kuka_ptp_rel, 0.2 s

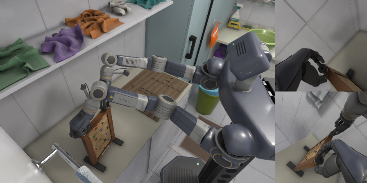R joints 11 94 -63 41 99 -85 -47, 622 -26 1140, 0 0 -100, 19 98 0, 34, tips 15 22 125, 24 71 125, 7 71 125, -10 40 66, -21 39 59. L joints -33 93 61 42 -92 -82 38, 689 153 1140, 0 0 -100, -69 -73 0, 34, tips 15 -22 124, 24 -71 126, 6 -71 126, -10 -40 65, -22 -39 60. Torso joints 609. Base. Camera 377 571 1852, 9 -70 -70, -99 -14 0

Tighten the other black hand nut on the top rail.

R: PTP_REL {A1 0.11, A2 -0.02, A3 0.03, A4 0.19, A5 0.01, A6 0.00, A7 0.08}
R: GRIP(23.0)
R: SET_thumb({thumb_x -0.2, thumb_y 5.9, thumb_z 0.0})
R: SET_index({index_x 0.0, index_y -4.7, index_z 0.0})
R: SET_middle({middle_x 0.0, middle_y -5.1, middle_z 0.0})
L: PTP_REL {A1 -0.10, A2 0.00, A3 -0.02, A4 0.12, A5 -0.02, A6 -0.02, A7 -0.04}
L: GRIP(23.3)
L: SET_thumb({thumb_x -0.1, thumb_y -5.1, thumb_z 0.0})
L: SET_index({index_x 0.0, index_y 7.1, index_z 0.0})
L: SET_middle({middle_x 1.0, middle_y 5.3, middle_z -0.3})
